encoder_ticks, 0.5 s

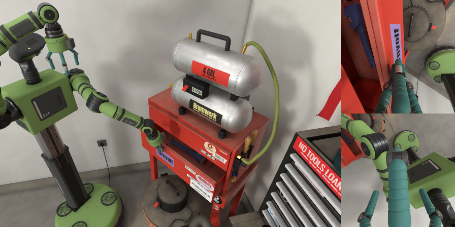R joints 162 -2 -107 62 -18 110 -114, 281 52 704, 0 0 -100, 0 -100 0, 102. L joints 93 -23 130 69 60 38 159, 593 301 159, 16 28 -95, 21 -95 -24, 2. Torso joints 944. Camera 1130 -414 1113, -44 67 -60, 84 55 0
3890,2023,832,2748,1847,3298,754,102,3106,1781,3526,2834,2736,2486,3861,2,944

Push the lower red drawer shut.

3891,2022,833,2751,1848,3296,755,102,3032,1793,3471,2832,2634,2295,3972,0,946
